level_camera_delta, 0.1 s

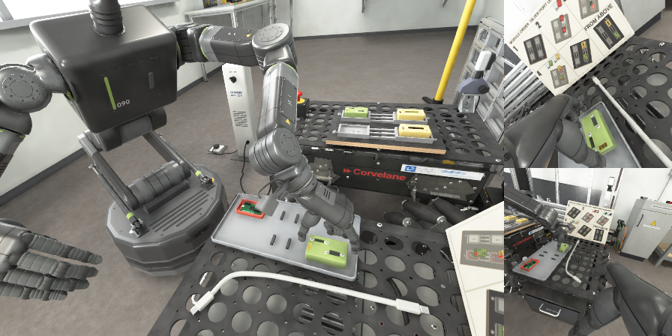R -321 291 225, 26 89 39, 90 -7 -43, 96, tips 15 -12 123, 21 106 124, 4 106 125, -13 107 122, -28 104 102. L 101 431 308, 0 100 0, -93 0 38, 61, tips 15 5 124, 15 -99 125, 6 -43 74, -10 -40 66, -21 -39 59. Base. Camera 473, -7 59 80, 99 12 0

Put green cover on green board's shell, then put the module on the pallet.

R500500500 L500513500500500500499t500500500i500500500m500500500r500500500l500500500 B500500500
